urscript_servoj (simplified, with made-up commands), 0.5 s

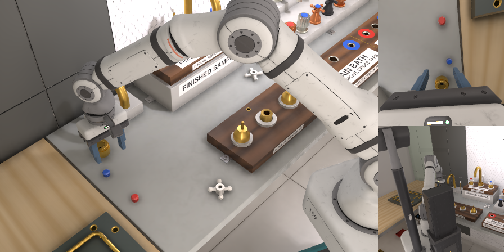R joints 34 44 81 0 56 37, 580 -351 63, -1 1 -100, 95 32 -1, 61. Torso joints 433. Base. Camera 620 414 894, -22 -67 -71, -94 34 -3
servoj([0.5943, 0.7636, 1.4121, -0.0006, 0.9763, 0.6522])
rq_move(113)
set_torso([0.433])
set_base([0.000, 0.000, 0.0000])

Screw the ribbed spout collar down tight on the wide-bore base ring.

servoj([0.6509, 0.9025, 1.1488, -0.0017, 1.0950, 0.1812])
